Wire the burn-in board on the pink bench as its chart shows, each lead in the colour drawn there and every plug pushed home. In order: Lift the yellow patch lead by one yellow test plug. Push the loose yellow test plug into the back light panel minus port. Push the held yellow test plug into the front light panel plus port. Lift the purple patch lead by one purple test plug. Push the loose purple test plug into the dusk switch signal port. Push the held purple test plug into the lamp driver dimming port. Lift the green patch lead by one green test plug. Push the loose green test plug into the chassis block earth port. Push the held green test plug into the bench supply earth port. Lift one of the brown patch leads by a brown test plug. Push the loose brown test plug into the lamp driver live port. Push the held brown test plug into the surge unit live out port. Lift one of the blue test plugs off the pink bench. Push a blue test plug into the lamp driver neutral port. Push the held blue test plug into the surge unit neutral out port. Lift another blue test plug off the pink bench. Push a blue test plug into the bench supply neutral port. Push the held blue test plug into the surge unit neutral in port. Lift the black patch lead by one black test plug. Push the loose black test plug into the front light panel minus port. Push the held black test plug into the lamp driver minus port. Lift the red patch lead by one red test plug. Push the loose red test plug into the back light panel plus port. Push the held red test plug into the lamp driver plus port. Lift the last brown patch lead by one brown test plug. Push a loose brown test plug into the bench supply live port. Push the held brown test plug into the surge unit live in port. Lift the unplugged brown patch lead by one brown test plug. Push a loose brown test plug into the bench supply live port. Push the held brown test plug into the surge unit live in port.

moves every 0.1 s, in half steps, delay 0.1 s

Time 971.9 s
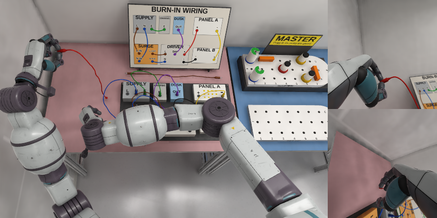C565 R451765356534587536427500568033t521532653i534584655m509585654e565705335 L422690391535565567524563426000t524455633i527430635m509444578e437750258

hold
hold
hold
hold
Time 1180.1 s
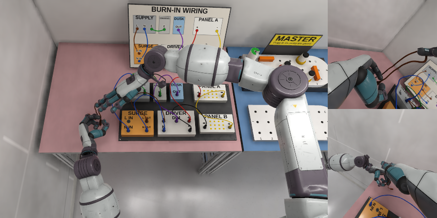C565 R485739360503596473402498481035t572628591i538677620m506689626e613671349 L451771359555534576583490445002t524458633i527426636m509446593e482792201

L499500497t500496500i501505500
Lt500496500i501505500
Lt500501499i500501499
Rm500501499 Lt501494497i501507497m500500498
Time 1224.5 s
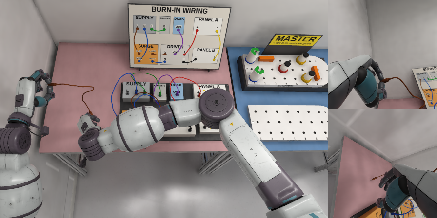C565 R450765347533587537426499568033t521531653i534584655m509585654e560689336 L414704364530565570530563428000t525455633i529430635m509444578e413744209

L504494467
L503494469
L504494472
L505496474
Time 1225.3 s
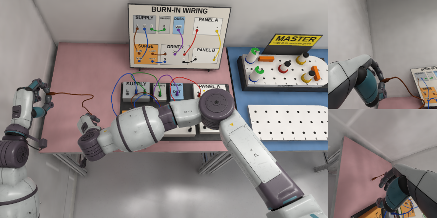C565 R450765347533587537426499568033t521531653i534584655m509585654e560689335 L415703354530565570530563428000t525455633i529430635m509444578e412743200

hold
hold
hold
hold
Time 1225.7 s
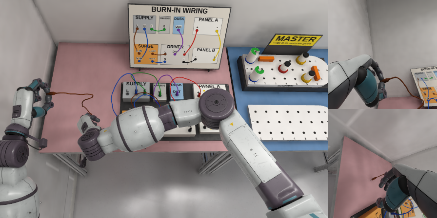C565 R450765347533587537426499568033t521531653i534584655m509585654e560689335 L415703354530565570530563428000t525455633i529430635m509444578e412743200

hold
hold
hold
Lt504491497
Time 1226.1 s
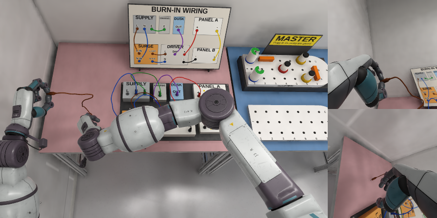C565 R450765347533587537426499568033t521531653i534584655m509585654e560689335 L415703354530565570530563428000t525455633i529430635m509444578e412743200

hold
hold
hold
hold
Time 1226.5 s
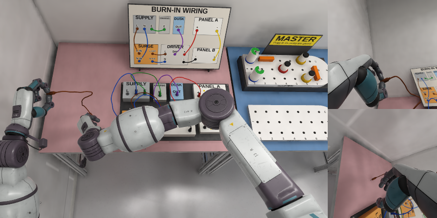C565 R450765347533587537426499568033t521531653i534584655m509585654e560689335 L415703354530565570530563428000t526455633i530430634m509444578e412743200

hold
R484506498497494497500e492522493
R463512497496486494500e482546485
R436524495493476489500e468572471
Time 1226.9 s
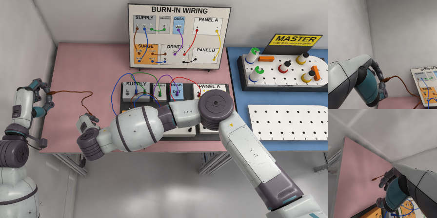C565 R448766347534587537425501566033t521531653i534584655m509585654e560690335 L415702354530565570529563428000t526455633i530431634m509444578e412743200

R417530499492468486500e456586458
R415538517489460483500e454584451
R427542541489456483500e458552457
R453546568490458486500
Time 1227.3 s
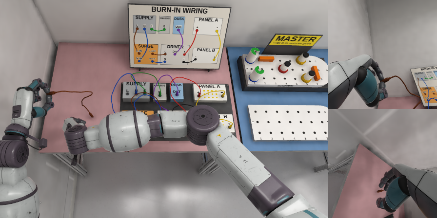C565 R432773349535586538413515546033t521531653i534584655m509585654e551706327 L415703354530565570530563428000t526455633i530431634m509444578e412743200

R476544581492462488500
R497548578492472493500
R507546562495482496500
R514544548
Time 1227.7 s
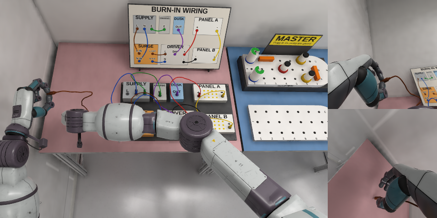C565 R428782363533585540406525524033t521531653i534584655m509585654e546709322 L415703354530565570530563428000t526455633i530431634m509444578e412743200

R517542536
R517536530
R513528522
R508516514
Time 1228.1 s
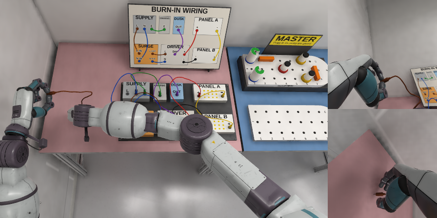C565 R431790371533585541406526522033t521531653i534584655m509585654e547713321 L415703354530565570530563428000t526455633i530431634m509444578e412743200

hold
hold
hold
hold
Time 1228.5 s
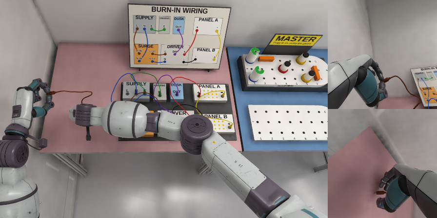C565 R432792372533585541406525522033t521531653i534584655m509585654e547714321 L415702354530565570530563428000t526455633i530431634m509444578e412743200

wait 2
R499502502
R499504502t500501500i500498500m500499500
Rt500504500i500495500m500495500
R500502500i500495500 Lt502490495i500511493
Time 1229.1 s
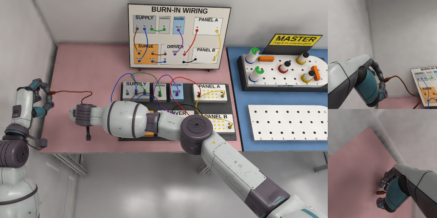C565 R432792372533585541406525522033t521531653i534584655m509585654e547714321 L415703354530565570530563428000t526455633i530431634m509444578e412743200

Rt500504500i500495500m500495500
Rt500503500i500495500m500495500
Rt500503500i500495500m500495500 Lt502490496i502510494
Rt500503500i500495500m500495500
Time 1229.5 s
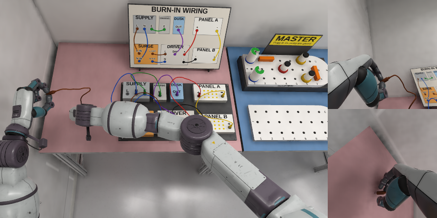C565 R432792372533585541406525522022t522536653i534577655m509578654e547714321 L415703354530565570530563428000t527455633i527430634m509444578e412743200

Rt500503500i500495500m500495500
Rt500503500i500494500m500495500
Rt500504500i500494500m500495500
Ri500494500m500495500
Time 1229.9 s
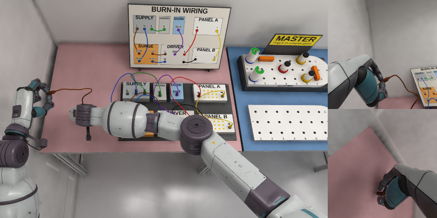C565 R432792372533585541406525522012t522539653i534571655m509572654e547714321 L415703354530565570530563428000t527455633i527430634m509444578e412743200

Rt499504501i500495500m500495500
Rt500501500i500499499m500499499
Rt500505498i499498498m500499498
Rt501509497i499498499m499497498
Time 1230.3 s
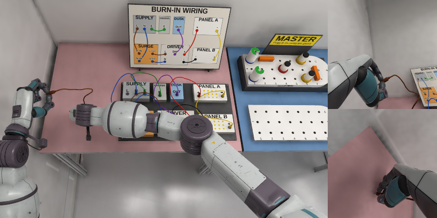C565 R432792372533585541406525522005t522541654i534565655m509568655e547714321 L415702354530565570530563428000t527455633i527430634m509444578e412743200

Ri499497499m499496498
Rt500508498i499497499m499495498
Ri499497499m500494498
hold
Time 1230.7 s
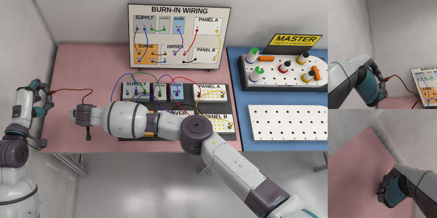C565 R432792372533585541406525522002t522544653i533563654m509569654e547714321 L415703354530565570530563428000t527455633i527430634m509444578e412743200

Rt500506498m500495498
Ri500498500
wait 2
Rt499505499i500500499
hold
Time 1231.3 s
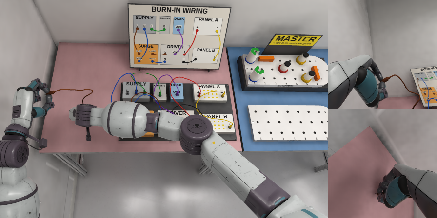C565 R432792372533585541406525522001t522543653i533562654m509568655e547714321 L415703354530565570530563428000t527455633i527430634m509444578e412743200

hold
Lt501490495
hold
hold
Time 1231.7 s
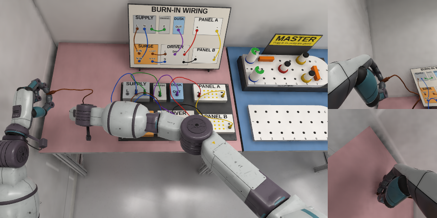C565 R432792372533585541406525522002t522543653i533563653m509568654e547714321 L415703354530565570530563428000t526455633i527430634m509444578e412743200

hold
Rt499506498
Ri500499500
L496492505
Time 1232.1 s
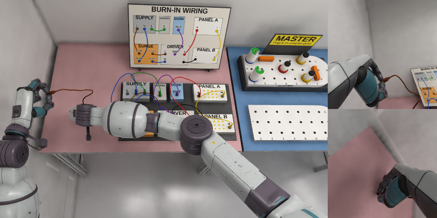C565 R432792372533585541406525522002t522543653i533563653m509568654e547714321 L415703354530565570530563428000t526455633i527430634m509444578e412743200

Rt499506498 L492480510
L488472515
L487470519
Rt499507498 L487470519
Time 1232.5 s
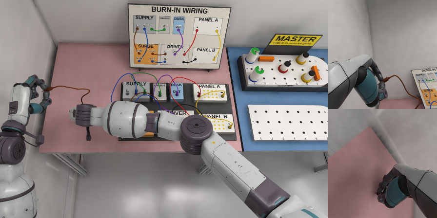C565 R432792372533585541406525522002t522543653i533563654m509568655e547714321 L413698356530565570529563428000t526455633i527430634m509444578e411741202

Rm499495498 L488470515
L490478509
Ri500499500m500494498
Rt499508498
